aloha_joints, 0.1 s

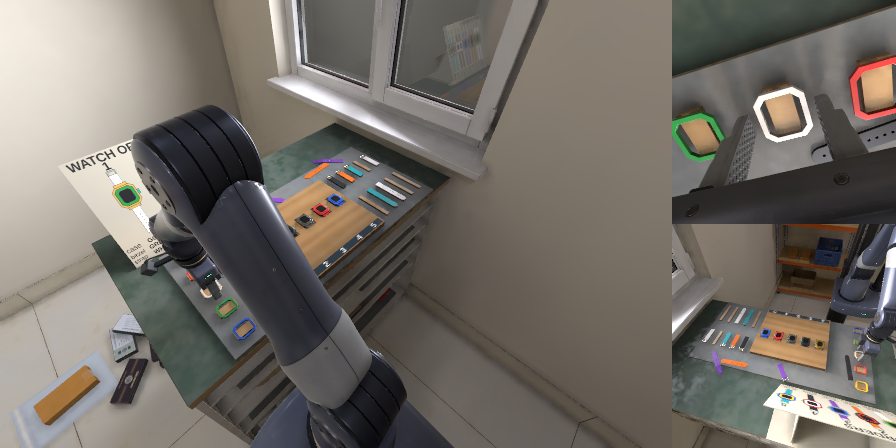R joints -7 40 91 0 49 -85, 502 54 888, 0 -1 -100, 100 4 0, 52. Torso joints 503. Base. Head -43 46. Camera 0 98 1530, 50 -48 -72, -69 -73 0
[-0.123, 0.701, 1.588, -0.007, 0.855, -1.481, 0.47, 0.503, 0.000, 0.000, 0.000, -0.759, 0.808]

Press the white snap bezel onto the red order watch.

[-0.126, 0.701, 1.587, -0.007, 0.858, -1.478, 0.28, 0.503, 0.000, 0.000, 0.000, -0.759, 0.808]
